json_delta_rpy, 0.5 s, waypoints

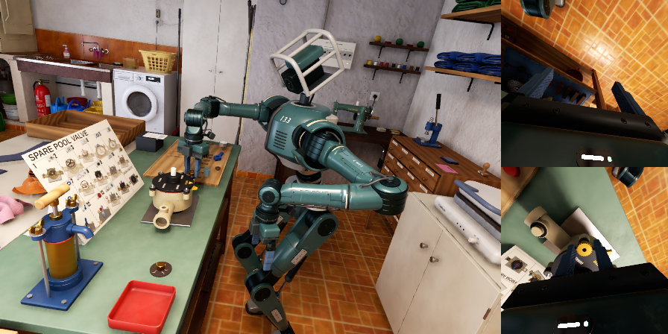R 456 38 955, 0 0 -100, -73 69 0, 34. L 281 403 853, 0 0 -100, 0 100 0, 110. Base. Camera 579 1093 1437, -29 -88 -38, -96 27 12

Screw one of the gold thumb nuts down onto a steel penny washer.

{"right": {"position": {"x": -0.2, "y": -0.4, "z": 0.0}, "rotation": {"roll": 0.0, "pitch": 0.0, "yaw": -29.0}, "grip": 0.13}, "left": {"position": {"x": -0.2, "y": -0.2, "z": 0.2}}}
